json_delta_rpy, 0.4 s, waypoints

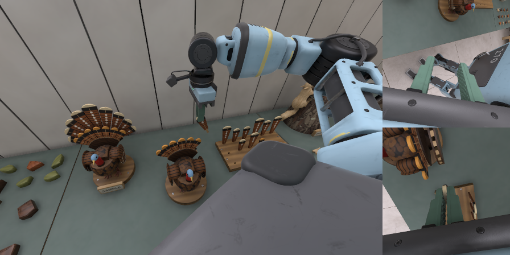R 433 -334 277, 0 -1 -100, 91 -41 0, 5. L 329 257 410, 0 -70 -71, -72 -49 48, 37. Base. Head -40 42. Camera 146 -54 582, 57 -48 -66, -64 -77 0

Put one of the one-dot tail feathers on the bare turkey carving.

{"right": {"position": {"x": 35.1, "y": 84.7, "z": 15.4}, "rotation": {"roll": -12.6, "pitch": 6.2, "yaw": -0.8}, "grip": 0.00}, "left": {"position": {"x": -0.3, "y": -0.2, "z": -0.3}, "rotation": {"roll": 0.0, "pitch": 0.2, "yaw": -0.1}}, "base": {"forward": 0.0, "left": 0.3, "turn_left": 0.0}}
